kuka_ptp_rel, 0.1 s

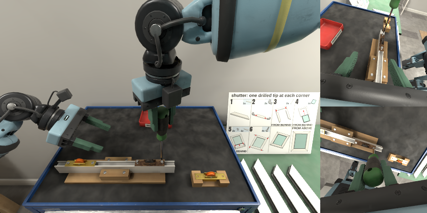R joints 140 13 -106 99 -54 79 46, 373 -4 235, 0 0 -100, 52 -86 0, 33. L joints 52 55 -31 115 -69 73 -46, 405 175 142, 1 -83 -56, -100 0 -2, 70. Torso joints 503. Base. Head 0 38. Camera 120 0 480, 79 0 -61, 0 -100 0

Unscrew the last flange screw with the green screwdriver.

R: PTP_REL {A1 1.95, A2 -1.03, A3 -3.17, A4 -0.33, A5 2.71, A6 -2.25, A7 10.93}
R: GRIP(1.4)
L: PTP_REL {A1 -0.24, A2 -0.11, A3 -0.16, A4 -0.32, A5 -0.04, A6 0.00, A7 -0.26}
SET_torso({t1 1.1})
